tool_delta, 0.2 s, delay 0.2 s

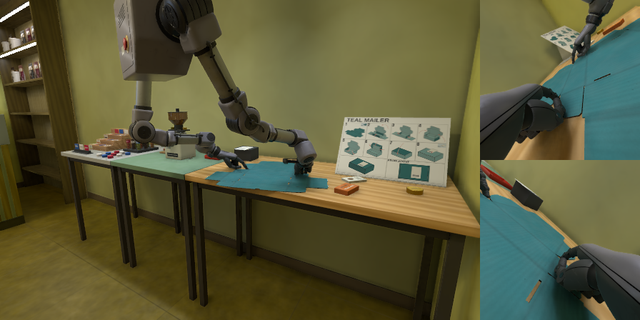R 276 343 1131, 6 96 29, 19 -29 94, 0, tips 33 78 95, 27 112 121, 5 40 64, -11 38 59, -27 36 54. L -32 343 1272, 29 95 7, -93 30 -19, 0, tips 33 -78 94, 27 -111 121, 5 -41 64, -11 -37 59, -27 -36 54. Base. Camera 1110, 0 21 98, 100 2 0

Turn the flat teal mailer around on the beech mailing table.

R506493504502501499500t500500500i499491503m500500500r500500500l500500501 L504507503497500501500t500500500i500504502m500500500r500500500l500500501 B407515424
